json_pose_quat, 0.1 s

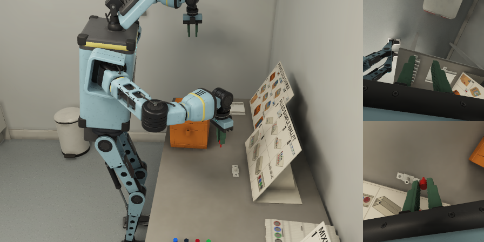R 473 -375 143, 2 0 -100, -43 90 -1, 14. L 412 443 356, 1 0 -100, 100 -6 1, 32. Base. Camera 253 -1684 1036, 3 86 -51, 100 -5 -2
{"right": {"position": [0.473, -0.375, 0.143], "rotation": [0.008, -0.221, 0.975, -0.001], "gripper": 0.014}, "left": {"position": [0.412, 0.443, 0.356], "rotation": [0.002, 0.729, 0.684, 0.003], "gripper": 0.032}, "base": [0.000, 0.000, 0.000]}

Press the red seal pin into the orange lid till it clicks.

{"right": {"position": [0.429, -0.345, 0.162], "rotation": [0.004, -0.364, 0.932, -0.002], "gripper": 0.000}, "left": {"position": [0.413, 0.443, 0.356]}}
